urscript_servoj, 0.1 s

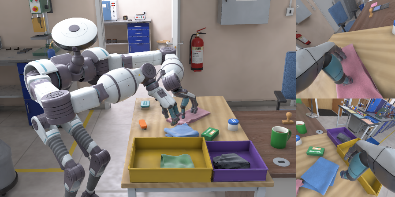R joints 130 24 -85 108 60 -90 105, 747 100 139, 1 25 -97, 96 -29 -7, 46, tips 21 25 153, 30 91 154, 6 91 154. L joints 128 67 -97 121 60 -111 137, 649 411 25, 6 0 -100, -9 -100 -1, 79, tips 21 -8 153, 30 -108 155, 6 -108 154. Torso joints 276. Base. Camera 1523 -931 757, -62 69 -37, 75 66 -3
servoj([2.2634, 0.4208, -1.4775, 1.8873, 1.0446, -1.5687, 1.8253]) # right
rq_move(156) # right
set_thumb([0.021, 0.025, 0.153]) # right
set_index([0.030, 0.091, 0.154]) # right
set_middle([0.006, 0.091, 0.154]) # right
servoj([2.2312, 1.1610, -1.6892, 2.1165, 1.0558, -1.9447, 2.3886]) # left
rq_move(85) # left
set_thumb([0.021, -0.008, 0.153]) # left
set_index([0.030, -0.108, 0.155]) # left
set_middle([0.006, -0.108, 0.154]) # left
set_torso([0.276])
set_base([0.000, 0.000, 0.0000])

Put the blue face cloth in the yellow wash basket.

servoj([2.2631, 0.4200, -1.4778, 1.8857, 1.0446, -1.5683, 1.8245]) # right
rq_move(157) # right
set_thumb([0.022, 0.025, 0.153]) # right
set_index([0.031, 0.091, 0.154]) # right
set_middle([0.006, 0.091, 0.155]) # right
servoj([2.2260, 1.1606, -1.6911, 2.1150, 1.0519, -1.9397, 2.3897]) # left
rq_move(86) # left
set_index([0.030, -0.106, 0.155]) # left
set_middle([0.006, -0.107, 0.155]) # left
set_base([0.000, 0.000, 0.0001])
